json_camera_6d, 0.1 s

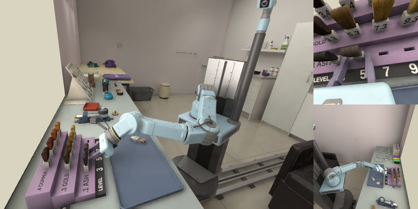R -256 180 581, -82 56 -11, -36 -35 86, 41. Base. Camera 1215, 9 -93 -35
{"arm": {"position": [-0.256, 0.180, 0.581], "rotation": [-0.446, -0.748, -0.491, -0.360, -0.353, 0.864], "gripper": 0.041}, "base": [0.000, 0.000, 0.000]}

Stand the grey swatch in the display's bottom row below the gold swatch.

{"arm": {"position": [-0.250, 0.171, 0.584], "rotation": [-0.446, -0.749, -0.491, -0.360, -0.353, 0.864], "gripper": 0.041}, "base": [0.000, 0.000, 0.000]}
